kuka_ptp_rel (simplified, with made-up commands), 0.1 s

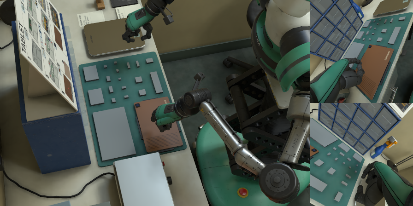R joints 60 76 -66 127 46 -59 53, 471 -245 109, 0 0 -100, 100 10 0, 11, tips 17 29 106, 18 65 108, 6 43 74, -10 40 66, -22 39 60. L joints 57 56 -69 128 44 -71 45, 412 110 73, -12 6 -99, -90 42 14, 0, tips 32 -78 95, 28 -110 121, 5 -41 64, -10 -38 59, -22 -37 55. Torso joints 228. Base. Camera 604 914 1370, -10 -57 -82, -99 15 1

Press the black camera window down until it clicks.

R: GRIP(10.4)
L: PTP_REL {A1 -1.11, A2 4.92, A3 0.92, A4 2.13, A5 1.51, A6 2.54, A7 -1.28}
